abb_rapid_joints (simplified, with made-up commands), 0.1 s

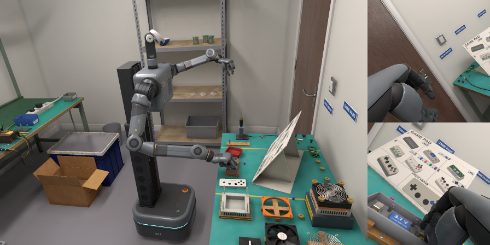R joints -12 35 -14 101 -7 -16 44, 567 -330 38, 51 7 -86, 86 1 51, 0, tips 23 44 81, 23 47 123, 6 44 75, -13 40 67. L joints -24 71 37 103 -72 52 151, 498 422 356, 37 -22 -90, -86 27 -42, 7, tips 16 -29 124, 25 -63 125, 6 -44 75, -13 -40 67. Torso joints 692. Base. Camera 647 -1534 910, -24 87 -44, 97 23 -8
T_ROB_R: MoveAbsJ [-12.2,34.9,-13.7,101.3,-7.4,-15.9,44.2], v10, fine, tool0;
T_ROB_R: g_MoveTo 0.0;
T_ROB_R: Set_thumb [23.2,44.2,80.5];
T_ROB_R: Set_index [23.4,46.6,123.5];
T_ROB_R: Set_middle [5.6,43.9,75.2];
T_ROB_R: Set_ring [-13.1,40.4,67.3];
T_ROB_L: MoveAbsJ [-23.8,71.2,37.4,102.7,-71.5,51.8,150.9], v10, fine, tool0;
T_ROB_L: g_MoveTo 7.2;
T_ROB_L: Set_thumb [16.2,-29.5,123.9];
T_ROB_L: Set_index [24.9,-62.6,125.1];
T_ROB_L: Set_middle [5.6,-43.7,74.7];
T_ROB_L: Set_ring [-13.1,-40.4,66.5];
Set_torso [692.0];
Set_base [0.0,0.0,0.0];

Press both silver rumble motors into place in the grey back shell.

T_ROB_R: MoveAbsJ [-11.2,33.1,-13.9,97.6,-7.9,-13.9,43.4], v150, fine, tool0;
T_ROB_R: Set_thumb [23.6,44.3,80.3];
T_ROB_R: Set_index [23.4,45.6,123.6];
T_ROB_R: Set_middle [5.6,43.7,75.3];
T_ROB_R: Set_ring [-13.0,39.6,67.8];
T_ROB_L: MoveAbsJ [-23.1,71.9,36.4,102.3,-71.5,51.4,151.1], v40, fine, tool0;
T_ROB_L: g_MoveTo 7.5;
T_ROB_L: Set_thumb [16.3,-29.5,123.9];
T_ROB_L: Set_index [24.6,-62.1,124.9];
T_ROB_L: Set_middle [5.6,-43.9,74.3];
T_ROB_L: Set_ring [-13.2,-40.5,66.1];
